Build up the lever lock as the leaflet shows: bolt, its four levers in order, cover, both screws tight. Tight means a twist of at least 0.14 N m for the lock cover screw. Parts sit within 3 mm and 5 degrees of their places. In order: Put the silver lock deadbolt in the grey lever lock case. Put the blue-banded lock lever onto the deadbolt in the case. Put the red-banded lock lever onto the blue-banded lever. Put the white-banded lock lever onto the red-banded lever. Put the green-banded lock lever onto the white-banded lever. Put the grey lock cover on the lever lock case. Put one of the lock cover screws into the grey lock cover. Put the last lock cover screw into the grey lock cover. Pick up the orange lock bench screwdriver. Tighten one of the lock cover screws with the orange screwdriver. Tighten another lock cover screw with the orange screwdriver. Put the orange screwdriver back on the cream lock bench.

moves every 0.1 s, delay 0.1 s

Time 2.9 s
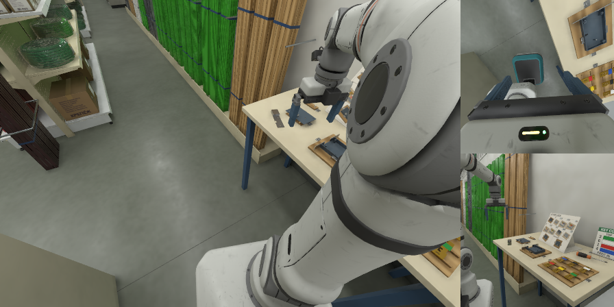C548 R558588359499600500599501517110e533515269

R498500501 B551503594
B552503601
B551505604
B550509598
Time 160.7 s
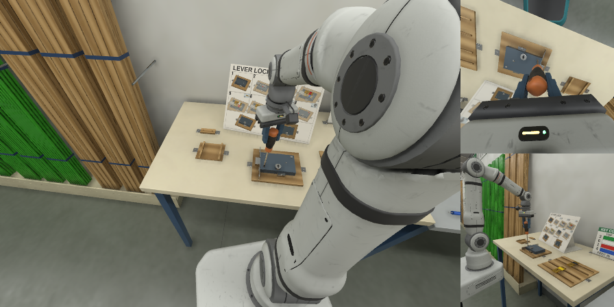C548 R533610362500600500404500471033e532515277

R501488501
R507482504499497499500
R517480507499494499500
R532488512499489498500
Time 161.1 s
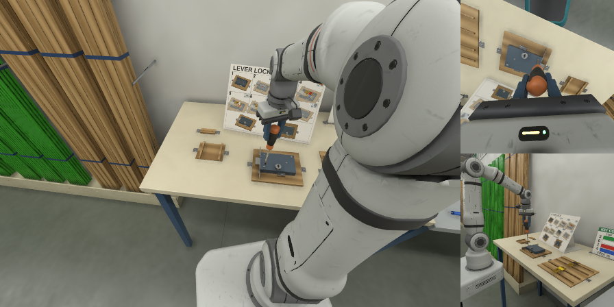C548 R535606363501600500405500468033e533515276

R543498519498485496500
R551503523497483496500
R553503524497483496500
R552503522498482495500
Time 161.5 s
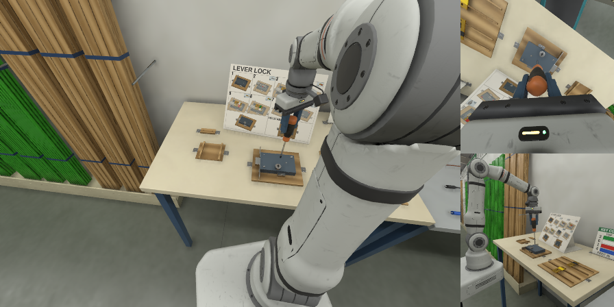C548 R551603370504600498413503450033e534516284

R552503523498482495500
R551503523498482495500
R554503523498482496500
R553503523498482496500
